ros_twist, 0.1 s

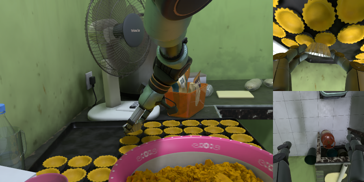R 544 -237 982, 0 0 -100, 0 100 0, 126, tips 0 -75 146, 12 74 147, -12 74 147. L 362 658 892, 24 53 -81, -96 28 -10, 53, tips 0 35 146, 12 -35 147, -12 -34 147. Camera -350 526 1158, 96 16 -22, 15 -99 -5

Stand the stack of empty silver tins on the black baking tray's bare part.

right_twist: {linear: {x: 0.000, y: 0.000, z: 0.000}, angular: {x: 0.00, y: 0.00, z: 0.00}}
right_gripper: {position: 0.126}
right_thumb: {thumb_x: 0.000, thumb_y: 0.000, thumb_z: 0.000}
right_index: {index_x: 0.000, index_y: 0.000, index_z: 0.000}
right_middle: {middle_x: 0.000, middle_y: 0.000, middle_z: 0.000}
left_twist: {linear: {x: -0.119, y: 0.204, z: -0.006}, angular: {x: 0.04, y: -0.02, z: 0.18}}
left_gripper: {position: 0.052}
left_thumb: {thumb_x: 0.000, thumb_y: 0.000, thumb_z: 0.000}
left_index: {index_x: 0.000, index_y: 0.000, index_z: 0.000}
left_middle: {middle_x: 0.000, middle_y: 0.000, middle_z: 0.000}
